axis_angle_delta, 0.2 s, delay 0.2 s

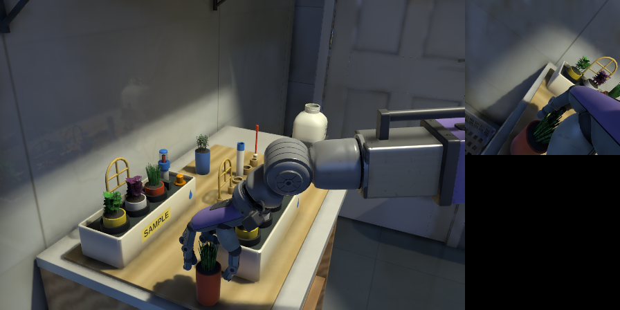R 592 390 79, -3 8 -100, 96 28 0, 55, tips 15 12 122, 24 83 123, 6 82 123, -8 31 78, -18 32 70. Camera 230 766 519, 59 -70 -41, -75 -66 3

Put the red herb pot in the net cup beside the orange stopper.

position: 0.0 0.1 -0.1; gripper: 4.8; thumb: 0.0 0.5 0.0; index: 0.0 -0.2 0.0; middle: 0.1 -0.5 0.0; ring: 0.0 0.0 -0.1; little: 0.1 0.0 0.1
